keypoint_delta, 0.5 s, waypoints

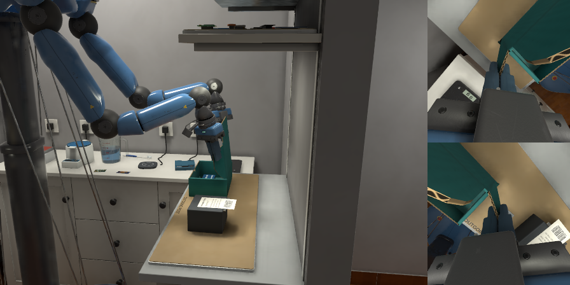R 9 379 1274, 25 96 12, 74 -11 -67, 6. L 47 379 1552, 21 96 -19, -89 10 -44, 6. Base. Camera 562, 0 25 97, 100 0 0

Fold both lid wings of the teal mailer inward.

R469510523538492485517493484 L465510486539492504520493511 B500500500
